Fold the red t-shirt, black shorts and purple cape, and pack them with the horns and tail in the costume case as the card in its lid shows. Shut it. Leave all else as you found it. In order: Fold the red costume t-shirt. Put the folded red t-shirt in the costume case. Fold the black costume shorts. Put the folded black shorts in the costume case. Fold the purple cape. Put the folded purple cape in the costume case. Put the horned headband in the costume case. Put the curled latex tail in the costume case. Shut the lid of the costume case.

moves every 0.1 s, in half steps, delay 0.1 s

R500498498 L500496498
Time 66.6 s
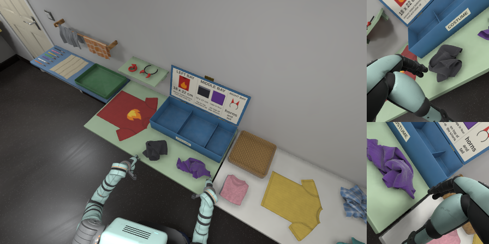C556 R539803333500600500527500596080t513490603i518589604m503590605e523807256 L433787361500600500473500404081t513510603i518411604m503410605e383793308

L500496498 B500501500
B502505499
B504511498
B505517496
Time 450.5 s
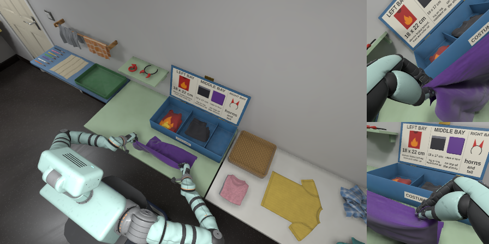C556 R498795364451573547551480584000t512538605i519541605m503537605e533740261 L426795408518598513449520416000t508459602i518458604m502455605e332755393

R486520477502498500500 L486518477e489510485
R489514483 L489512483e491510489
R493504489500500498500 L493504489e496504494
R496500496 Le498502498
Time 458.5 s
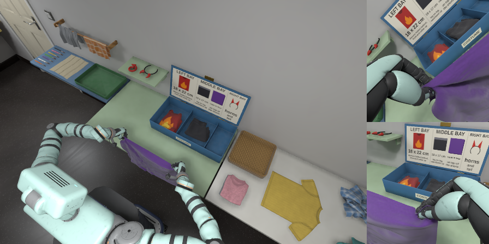C556 R490761351442574534552501586000t512538605i519541605m503537605e530704251 L418761395507600494448499414000t508459602i518458604m501455605e331733391

R516512527494500504500 L514512529496500504500
R518510529496500504500 L516512531496500502500
R516506529496500502500 L518508529496500502500
R518504529 L518504529
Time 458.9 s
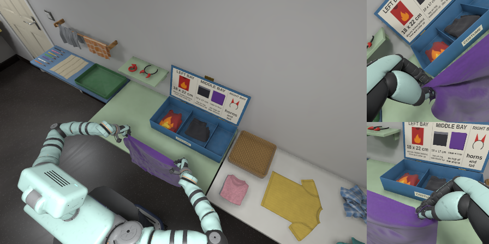C556 R494764357440574531551506586000t512538605i519541605m503537605e530704257 L422764401504599490448494415000t508459602i518458604m501455605e334735392

R518502529498500500500 L518502529498500500500
R518500531498502502500 L518502531498500502500
R520500532498502502500 L518502531
R520502532498500500500 L518502531500500500500
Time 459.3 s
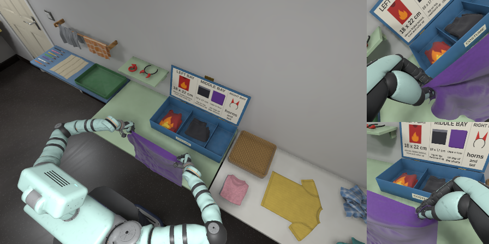C556 R499765365439574529551509585000t512538605i519541605m503537605e530703266 L427765409503599488448491415000t508459602i518458604m501455605e340736393

R518504529 L516502529
R516506527 L516504529
R516506525 L516508527
R516510525 L514512525
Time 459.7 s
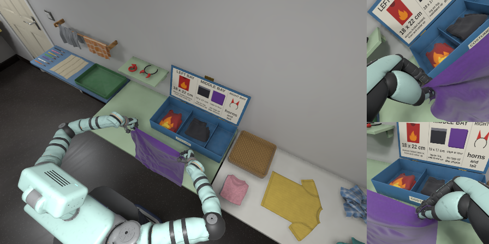C556 R503767372439574529551509585000t512538605i519541605m503537605e530703271 L430767415503599488448491415000t508459602i518458604m501455605e343737393

R514516523 L512516523
R512520523e498516528 L512518523502500498500
R514520523502500498500 L512522523
R514522523 L512524521502500498500
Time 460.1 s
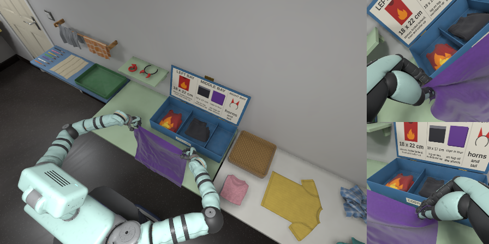C556 R506771377439574529551509586000t512538605i519541605m503537605e529707277 L434771421503599488448492415000t508459602i518458604m501455605e347739393

R512526521504502498500 L512524521504500498500
R512526521 L512526521
R512526521502500498500 L512526521504498498500
R512526521502500498500 L512526521504500496500
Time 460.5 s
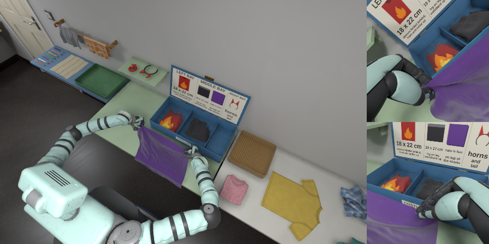C556 R509778383440574530551507586000t512538605i519541605m503537605e528714281 L437777427504599490448494415000t508459602i518458604m501455605e351742392

R512526521504502498500 L512526523
R512524523504502498500 L512524523502500498500
R514524523502500496500 L512522521504498498500
R512524521502500496500 L512522521504498496500
